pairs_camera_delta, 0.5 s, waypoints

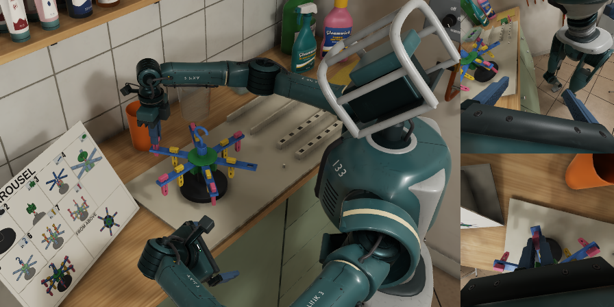R -209 -44 1527, 1 78 62, 28 -60 75, 11. L -23 210 1178, 53 8 84, 48 79 -38, 110. Base. Camera 1091, 0 -78 -63

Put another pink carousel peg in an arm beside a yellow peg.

R: position x=+0 y=+20 z=+16 grip=-11 | base forward=+0 left=+0 turn_left=+0.0
